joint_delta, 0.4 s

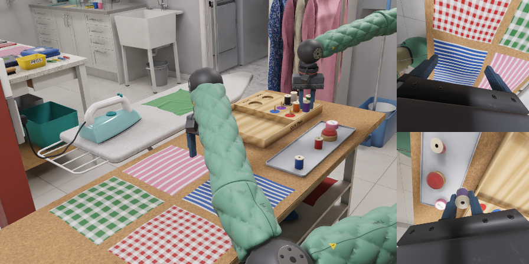R joints 131 44 -116 119 -64 81 -54, 636 -156 128, 0 0 -100, 87 50 0, 27. L joints 107 71 -81 112 105 -110 -50, 639 451 181, 0 -1 -100, 100 -5 0, 110. Torso joints 445. Base. Camera 52 1203 706, 58 -70 -42, -79 -62 -5

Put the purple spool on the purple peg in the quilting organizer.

R487514488421488528415494 L500501500500500500500500 B500500500
